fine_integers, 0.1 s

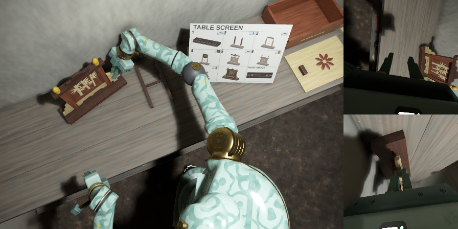R 577 -520 106, 43 48 -77, -73 68 1, 9. L 540 -55 198, 52 -26 -81, 40 -77 50, 40. Base. Camera 230 -83 1212, 5 -26 -96, -99 -16 0
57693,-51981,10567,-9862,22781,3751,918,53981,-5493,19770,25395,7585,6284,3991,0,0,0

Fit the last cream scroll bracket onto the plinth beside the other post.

57775,-52161,10493,-9816,22863,3627,0,53975,-5514,19764,25398,7585,6278,3991,16,-7,4
